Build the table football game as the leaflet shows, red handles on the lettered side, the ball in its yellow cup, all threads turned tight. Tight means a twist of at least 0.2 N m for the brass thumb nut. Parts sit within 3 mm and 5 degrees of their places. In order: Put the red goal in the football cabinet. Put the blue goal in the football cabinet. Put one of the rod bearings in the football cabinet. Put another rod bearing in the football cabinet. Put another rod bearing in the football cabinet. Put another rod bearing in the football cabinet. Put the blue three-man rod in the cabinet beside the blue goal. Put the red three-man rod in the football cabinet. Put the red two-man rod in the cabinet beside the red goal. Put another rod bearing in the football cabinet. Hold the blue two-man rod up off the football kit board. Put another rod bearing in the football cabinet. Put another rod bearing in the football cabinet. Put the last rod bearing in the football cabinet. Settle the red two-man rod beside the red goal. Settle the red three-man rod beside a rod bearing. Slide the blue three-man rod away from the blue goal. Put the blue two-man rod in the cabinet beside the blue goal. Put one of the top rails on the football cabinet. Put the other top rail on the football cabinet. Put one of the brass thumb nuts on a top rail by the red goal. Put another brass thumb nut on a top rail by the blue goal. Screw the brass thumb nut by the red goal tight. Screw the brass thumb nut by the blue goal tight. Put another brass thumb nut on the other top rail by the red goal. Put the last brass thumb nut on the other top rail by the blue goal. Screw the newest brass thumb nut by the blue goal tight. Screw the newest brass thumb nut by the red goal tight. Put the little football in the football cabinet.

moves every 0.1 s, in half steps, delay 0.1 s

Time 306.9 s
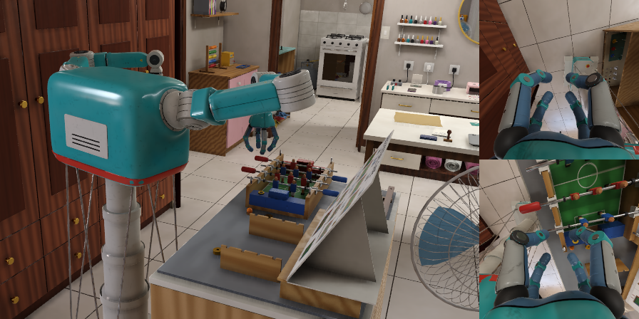C520 R519628627500600500515500401044t500471623i529500623m500529623r471500623e534566556 L414632762500600500598500518033t500523623i523500623m500477623r476500623e343585750

R521496494500504500500t500502500i498500500m500498500r502500500 B500500500
R551498491500508500500t500504499i495500499m500495499r505500499
R578508487500512500500t500502500i498500500m500498500r502500500
R592518483500514500500t500505498i494500498m500494498r506500498
R601524481500514497500t500499501i501500501m500501501r499500501
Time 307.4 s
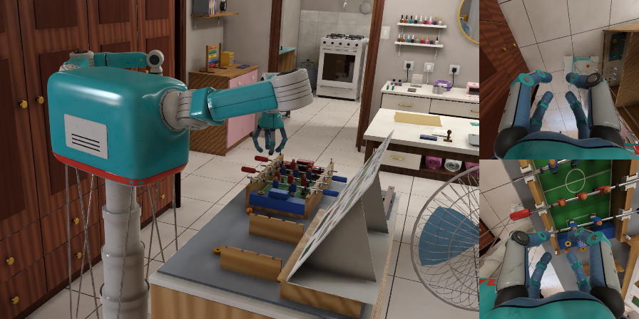C520 R528629625500600500510500401038t500474623i526500622m500526622r474500622e532565553 L414632762500600500598500518033t500523623i523500623m500477623r476500623e343585750

R604528482500514497500i501500501r499500501
R602528483500516500500t500498501
R602526483500516500500
R602528483500516497500
R601528481500516497500
